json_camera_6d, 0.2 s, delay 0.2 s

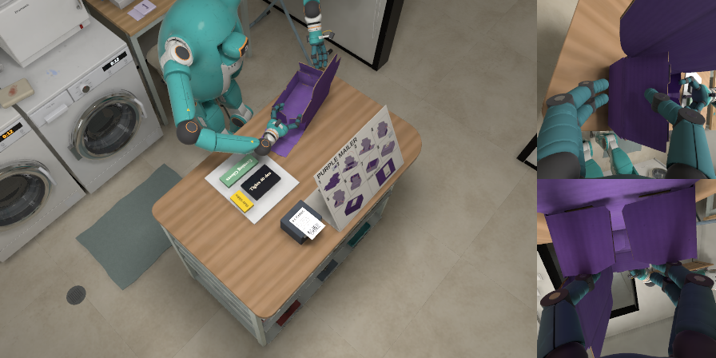R 91 -285 1995, 49 -68 55, -86 -48 18, 70, tips 0 -45 146, 12 42 146, -12 41 147. L 227 -504 2068, 17 94 31, -45 35 -82, 50, tips 0 34 146, 12 -32 146, -12 -34 146. Base. Camera 2575, -4 -48 -87
{"right": {"position": [0.091, -0.285, 1.995], "rotation": [-0.141, 0.558, 0.818, -0.858, -0.482, 0.180], "gripper": 0.070, "thumb": [0.000, -0.045, 0.146], "index": [0.012, 0.042, 0.146], "middle": [-0.012, 0.041, 0.147]}, "left": {"position": [0.227, -0.504, 2.068], "rotation": [0.877, -0.003, -0.480, -0.448, 0.353, -0.821], "gripper": 0.050, "thumb": [0.000, 0.034, 0.146], "index": [0.012, -0.032, 0.146], "middle": [-0.012, -0.034, 0.146]}, "base": [0.000, 0.000, 0.000]}

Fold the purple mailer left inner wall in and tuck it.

{"right": {"position": [0.091, -0.283, 1.999], "rotation": [-0.149, 0.559, 0.816, -0.857, -0.485, 0.175], "gripper": 0.023, "thumb": [0.000, -0.020, 0.141], "index": [0.012, 0.021, 0.143], "middle": [-0.012, 0.021, 0.144]}, "left": {"position": [0.227, -0.504, 2.067], "rotation": [0.877, -0.004, -0.481, -0.449, 0.353, -0.821], "gripper": 0.050, "thumb": [0.000, 0.034, 0.146], "index": [0.012, -0.033, 0.146], "middle": [-0.012, -0.033, 0.146]}, "base": [0.000, 0.000, 0.000]}
